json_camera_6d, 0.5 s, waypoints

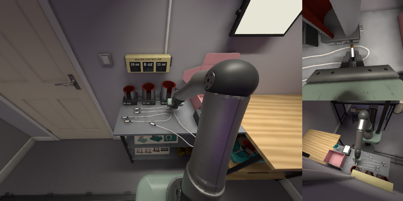R 171 42 810, -1 30 95, 100 -1 1, 17. Base. Head -1 43. Camera 1471, 0 -73 -68
{"arm": {"position": [0.171, 0.042, 0.810], "rotation": [-0.014, -0.954, 0.299, 1.000, -0.011, 0.011], "gripper": 0.017}, "base": [0.000, 0.000, 0.000], "head": [-0.015, 0.750]}

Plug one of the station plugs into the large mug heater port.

{"arm": {"position": [0.171, 0.034, 0.819], "rotation": [-0.024, -0.956, 0.293, 1.000, -0.018, 0.023], "gripper": 0.008}, "base": [0.000, 0.000, 0.000], "head": [-0.017, 0.751]}
